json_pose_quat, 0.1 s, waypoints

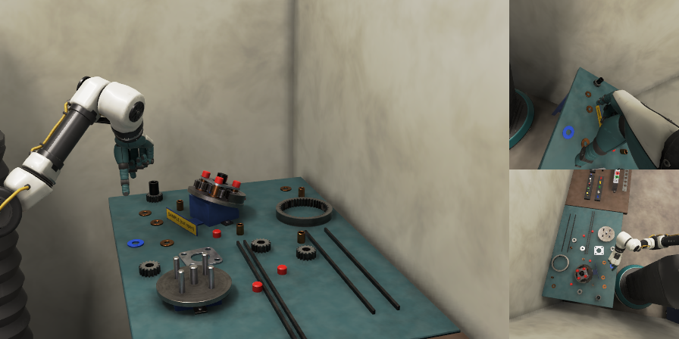R 375 -189 1004, -1 -2 -100, 50 87 -3, 72, tips 15 -12 123, 15 105 124, 6 44 74, -10 40 66, -21 39 60. Base. Camera -107 -1462 1491, 51 80 -33, 84 -54 -1
{"arm": {"position": [0.375, -0.189, 1.004], "rotation": [0.003, -0.258, -0.966, 0.013], "gripper": 0.072, "thumb": [0.015, -0.012, 0.123], "index": [0.015, 0.105, 0.124], "middle": [0.006, 0.044, 0.074], "ring": [-0.010, 0.040, 0.066], "little": [-0.021, 0.039, 0.060]}, "base": [0.000, 0.000, 0.000]}

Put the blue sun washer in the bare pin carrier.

{"arm": {"position": [0.375, -0.189, 1.000], "rotation": [0.000, -0.259, -0.966, 0.014], "gripper": 0.069, "thumb": [0.015, -0.009, 0.124], "index": [0.015, 0.100, 0.125], "middle": [0.006, 0.043, 0.075], "ring": [-0.010, 0.040, 0.067]}}
